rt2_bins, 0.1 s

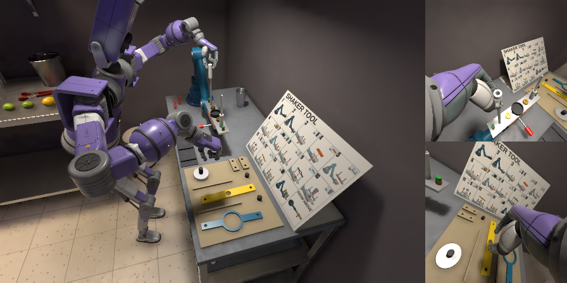R 480 -239 188, 0 0 -100, 100 8 0, 16, tips 15 25 124, 15 68 126, 6 43 74, -10 40 66. L 478 225 372, -1 -49 -87, -100 3 0, 6, tips 15 -31 124, 16 -59 125, 7 -45 62, -10 -42 56. Base. Camera 490 -841 796, 0 76 -65, 100 0 -1

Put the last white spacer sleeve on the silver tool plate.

0 128 128 128 128 128 128 212 128 128 128 128 128 128 128 128 128 128 128 128 128 128 117 128 128 128 255 128 128 128 128 128 128 128 128 128 128 128 128 128 128 128
